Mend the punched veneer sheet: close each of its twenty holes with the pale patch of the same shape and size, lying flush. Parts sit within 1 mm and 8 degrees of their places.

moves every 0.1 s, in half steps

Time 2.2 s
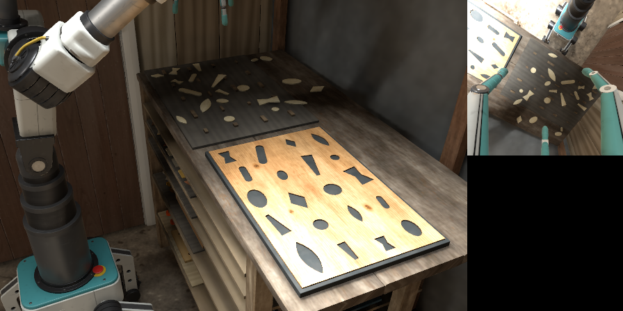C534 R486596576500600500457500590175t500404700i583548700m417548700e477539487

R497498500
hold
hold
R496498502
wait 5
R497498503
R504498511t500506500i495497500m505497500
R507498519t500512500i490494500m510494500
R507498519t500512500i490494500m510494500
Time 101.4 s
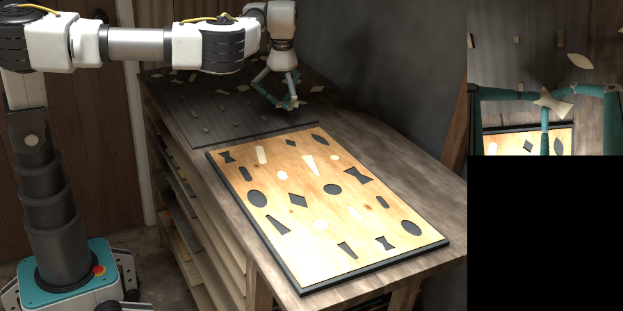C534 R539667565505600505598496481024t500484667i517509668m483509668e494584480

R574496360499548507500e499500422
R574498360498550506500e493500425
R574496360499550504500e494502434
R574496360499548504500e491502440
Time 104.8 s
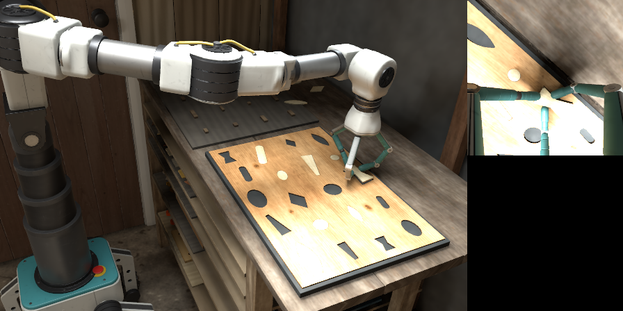C534 R577675495498600503557503418024t500484667i517509668m483509668e492588459

hold
hold
hold
Rt500502499i495499498m504498498
Rt500501499i498500499m502499499
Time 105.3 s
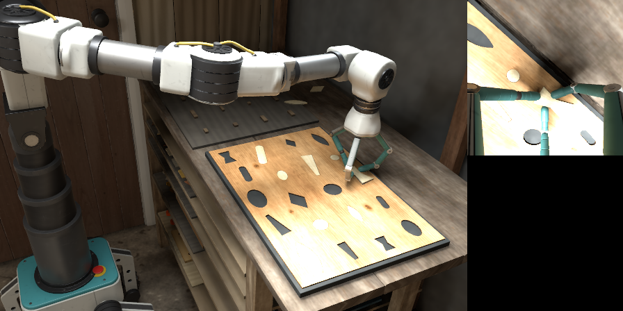C534 R577676495498600503557503418024t500484667i517509668m483509668e492588459

Rt500499500i501500500m499500500
Rt500498500i501501500m499501500
Rt500497500i502501500m498501500
Rt500495500i503502500m497502500
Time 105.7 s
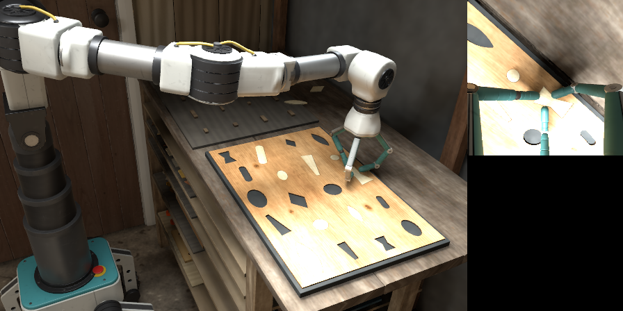C534 R577676495498600503557503418027t500482667i518510668m482510668e492588459

Rm498501500
Rt500498500
hold
R496494502
hold
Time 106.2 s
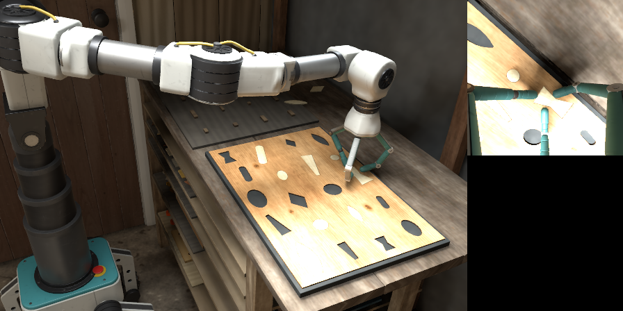C534 R577676495498600503557503418032t500478667i520511668m480511668e492588459

hold
Rt500500501i499500500
hold
hold
Rm500501500
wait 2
R496484499t500494500i504503500m496502500
R495472503t500492500i507504500m494504500
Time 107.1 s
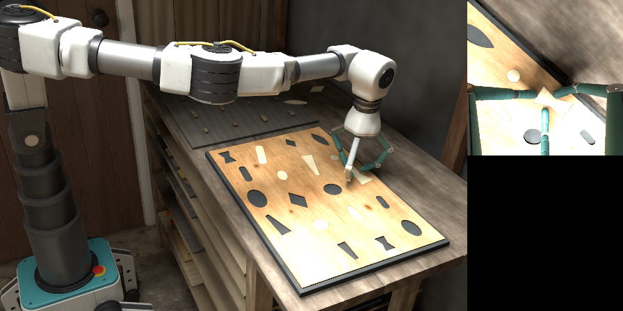C534 R577675495498600503557503418035t500476668i520512668m479512668e492588459

R486460519500498500500i506503500m495503500
R472458542
R452464580500496500500e501482498
R436472611500494500500e503484508
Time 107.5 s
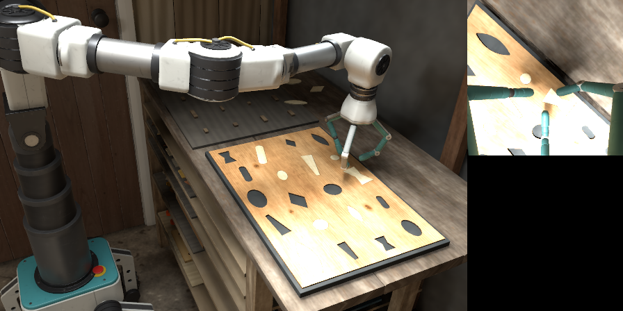C534 R573669501498600503558503419047t500470668i526515668m474515668e492585457

R423482632500492500500e506488521
R421486640500492500500e507496535
R420492642500492500500e508500546
R420496642502492501500e507504553
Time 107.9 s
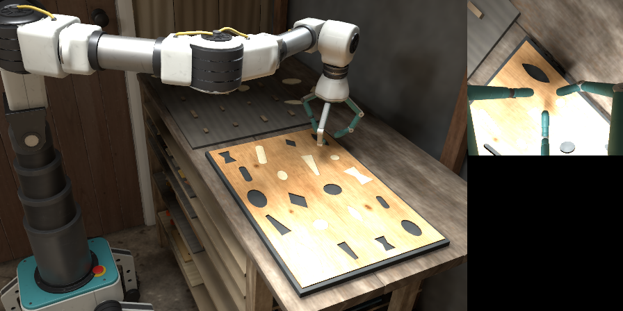C534 R561667524498600502562503422047t500470668i526515668m474515668e493583461

R419498639502492501500e509504563
R419498639502492501500e506504569
R419496639500492500500e506504579
R421496640500492500500e502506586
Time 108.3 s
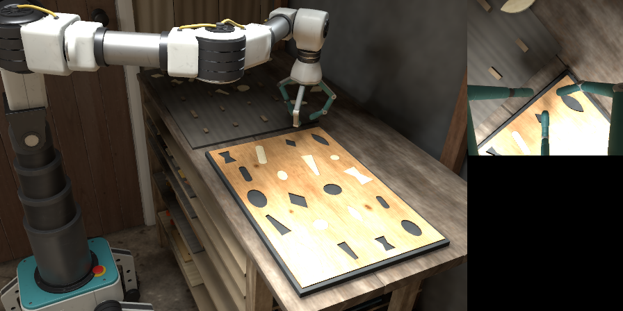C534 R547667548498600503566503425047t500470668i526515668m474515668e494583473

R421496640500492500500e498506594
R421498640500492500500e493506597
R419498639500492500500e489506604
R419498639500492500500e482506606
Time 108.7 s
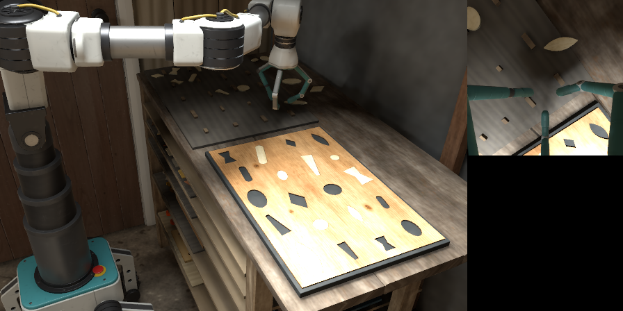C534 R534667572498600502569503428047t500470668i526515668m474515668e493584489

R419498639502492501500e477508612
R421498640503492500500e470508620
R419502639501492498500e461510622
R422504636501492498500e451510624
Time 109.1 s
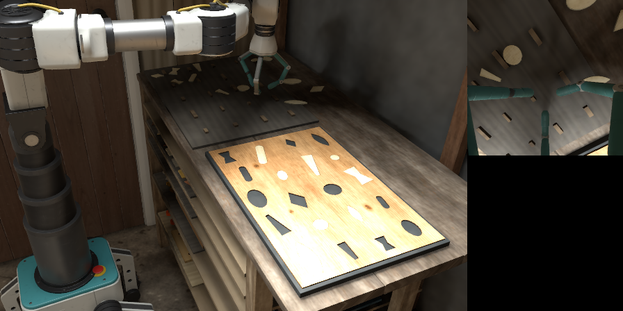C534 R521667596497600502572504431047t500470668i526515668m474515668e488584510

R428508623
R441512602
R458520572
R472524545
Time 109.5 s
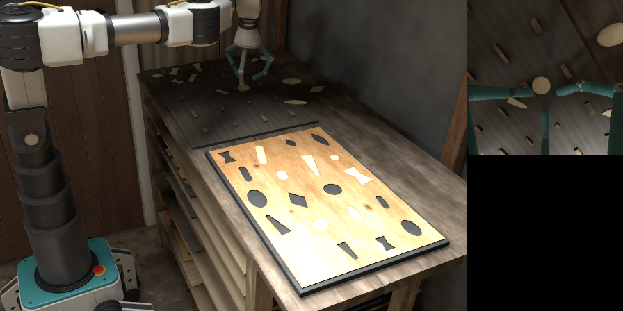C534 R511670615497600502574503433047t500470668i526515668m474515668e480587527

R486524522
R493518508
hold
R497502500500498500500
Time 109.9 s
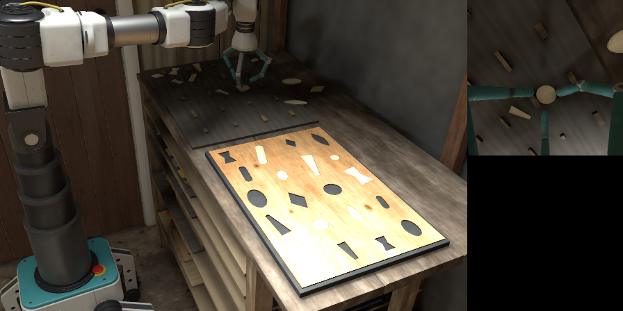C534 R509673618497600502574504433047t500470668i526515668m474515668e477589530

hold
hold
R496498499
hold
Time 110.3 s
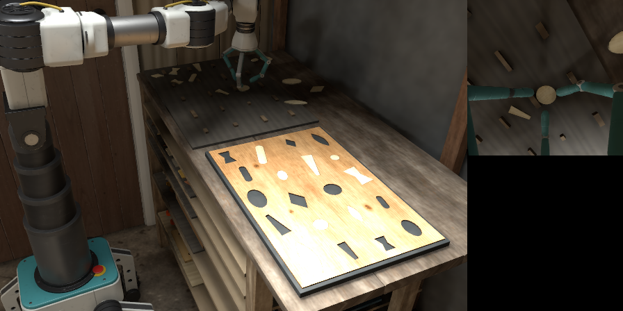C534 R509673618497600502575504434047t500470668i526515668m474515668e477589531

hold
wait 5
R498498499
hold
hold
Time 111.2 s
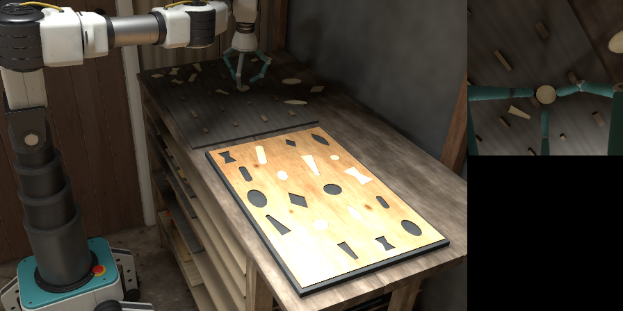C534 R509674618497600502575504434047t500470668i526515668m474515668e477589530

R500508500
R500516500
R500524500500500497500
R497522500
